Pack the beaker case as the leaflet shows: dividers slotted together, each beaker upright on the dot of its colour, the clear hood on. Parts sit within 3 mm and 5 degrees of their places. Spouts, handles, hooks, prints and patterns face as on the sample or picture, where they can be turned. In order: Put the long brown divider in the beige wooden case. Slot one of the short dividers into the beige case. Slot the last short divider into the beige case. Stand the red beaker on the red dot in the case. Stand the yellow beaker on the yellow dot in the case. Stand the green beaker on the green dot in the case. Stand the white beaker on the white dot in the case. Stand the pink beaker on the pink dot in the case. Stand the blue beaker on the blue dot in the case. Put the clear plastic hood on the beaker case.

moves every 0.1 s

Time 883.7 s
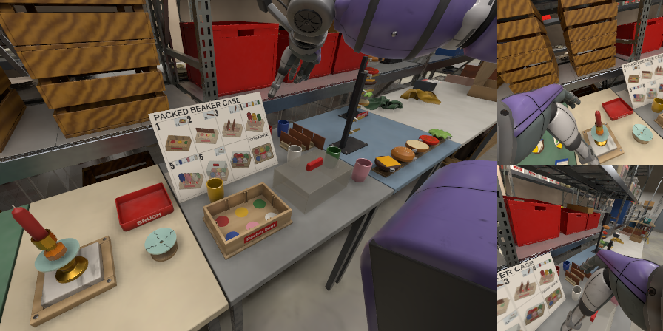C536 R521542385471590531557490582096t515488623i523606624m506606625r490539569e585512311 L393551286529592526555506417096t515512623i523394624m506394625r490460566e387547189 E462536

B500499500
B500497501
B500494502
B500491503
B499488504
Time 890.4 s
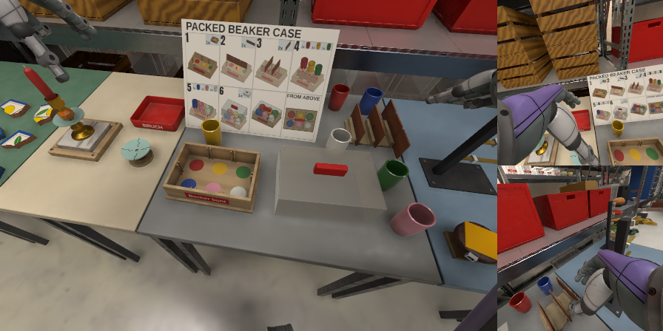C554 R601575341476578558594505533035t515520625i524568626m506571625r490540567e620560240 L433545330538592509511506401096t515512623i523394624m506394625r490460566e381541247 E490554

R515537515498515501500t500510500i500496500m500495500
R511524520497513499500t500502499i500497499m500498499e506470528
R508515518496510498500t501511497i499493498m500493498r500500498e505466530
R508510515496509498500t500501500i500499500m500499500r500500499e498486527
R508511517496510499500t500509498i499497499m500497499r500500498e488518525
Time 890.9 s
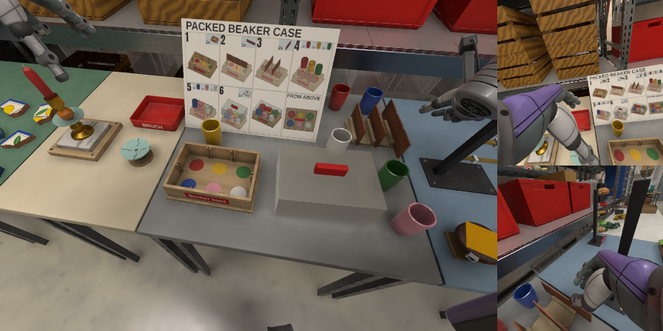C554 R608588349490581558599504510015t516532623i523561625m506562624r490540565e621551252 L433545330538592509511506401096t515512623i523394624m506394625r490460566e381540247 E490554

R506515525494511498500t499497501i500504501m500503501r500500499e475541534
R503519532493512498500m500502501r500500501e465543544
R500524532493511498500i501503501e464531543
R499529529494510497500t500499501e465522538
R500527519496507498500
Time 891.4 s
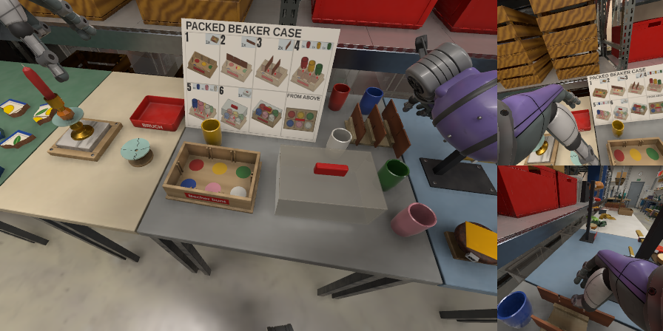C554 R610600364504588548599501489020t515529624i524564625m506565625r490540566e605569272 L433545330538592509511506401096t515512623i523394624m506394625r490460566e381540247 E490554

R500521508498503499500
R500511501
R500504500
hold
hold
hold
